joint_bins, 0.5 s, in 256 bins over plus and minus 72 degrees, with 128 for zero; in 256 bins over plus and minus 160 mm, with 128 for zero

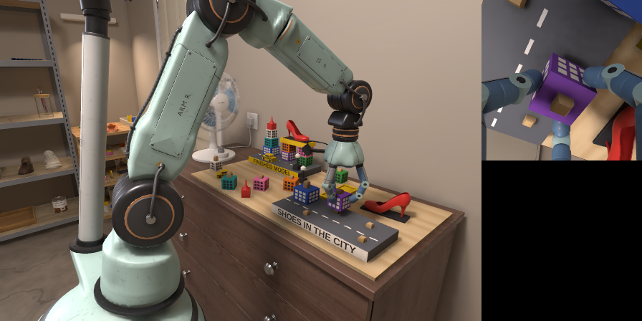R joints 15 9 105 3 55 -15, 417 -110 966, 0 0 -100, 100 -2 0, 42, tips 0 -27 145, 26 14 146, -26 15 146. Torso joints 199. Base. Camera -187 -481 1275, 58 76 -30, 79 -61 -1

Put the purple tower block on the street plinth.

128 130 131 128 123 128 48 128 128 128 127 129 127 128 128 128 128 128 128 128
